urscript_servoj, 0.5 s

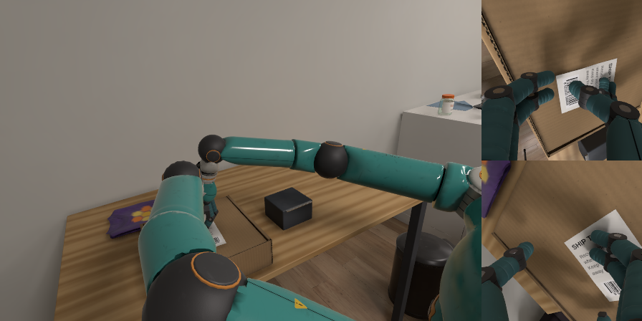R joints 126 29 -66 42 77 -80 -156, 751 -20 917, 39 11 -91, -87 -26 -41, 66, tips 0 -42 146, 12 41 147, -12 41 147. L joints 142 53 -102 77 -65 62 4, 661 60 923, 27 -27 -92, 65 -65 38, 16, tips 0 17 145, 12 -16 146, -12 -16 147. Torso joints 324. Base. Camera 248 439 1362, 52 -76 -39, -84 -53 -9
servoj([2.2052, 0.5147, -1.1569, 0.7386, 1.3443, -1.3927, -2.7207]) # right
rq_move(121) # right
set_thumb([0.000, -0.042, 0.146]) # right
set_index([0.012, 0.041, 0.147]) # right
set_middle([-0.012, 0.041, 0.147]) # right
servoj([2.4701, 0.9273, -1.7726, 1.3358, -1.1384, 1.0774, 0.0684]) # left
rq_move(222) # left
set_thumb([0.000, 0.017, 0.145]) # left
set_index([0.012, -0.016, 0.146]) # left
set_middle([-0.012, -0.016, 0.147]) # left
set_torso([0.324])
set_base([0.000, 0.000, 0.0000])

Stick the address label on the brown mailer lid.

servoj([2.1922, 0.5165, -1.1601, 0.7481, 1.3401, -1.3792, -2.7132]) # right
rq_move(108) # right
set_index([0.012, 0.050, 0.147]) # right
set_middle([-0.012, 0.045, 0.147]) # right
servoj([2.3862, 0.9905, -1.6937, 1.2809, -1.0881, 1.0642, -0.2139]) # left
set_middle([-0.012, -0.017, 0.147]) # left
set_base([0.000, 0.000, 0.0001])
